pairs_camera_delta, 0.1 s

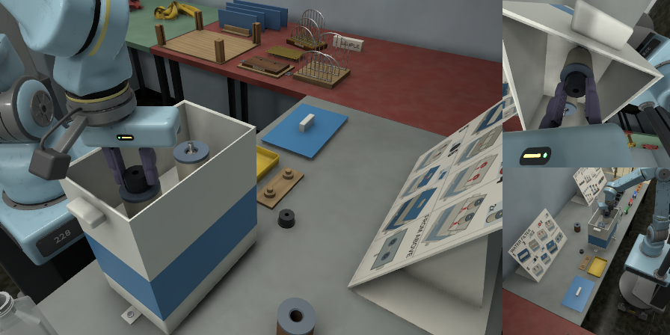R -159 8 444, 2 78 63, -100 -1 4, 28. Camera 516, -2 -78 -63

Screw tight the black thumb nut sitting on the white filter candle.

position x=+2 y=-3 z=+6 rotation rx=+0.6 ry=+20.2 rz=+16.2 grip=-5
